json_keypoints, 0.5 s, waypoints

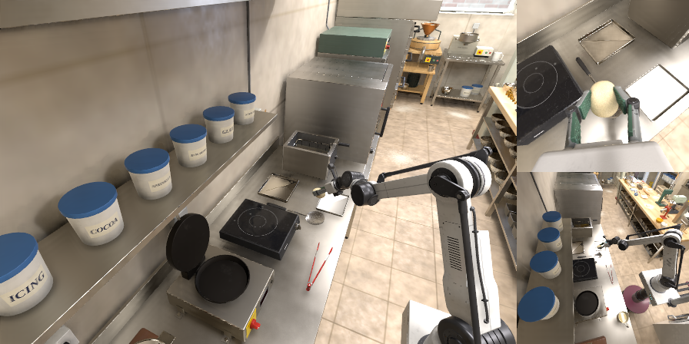R 613 -555 1082, 62 -34 -71, -47 -88 1, 42. Camera 407 601 1976, 36 -75 -56, -90 -43 0
{"arm": {"points": [539.4, -514.3, 1167.3, 628.0, -527.2, 1081.6, 598.4, -582.1, 1081.9]}}

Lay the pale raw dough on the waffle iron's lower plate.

{"arm": {"points": [608.6, -329.6, 1187.1, 697.9, -318.5, 1101.8, 683.6, -379.0, 1101.6]}}
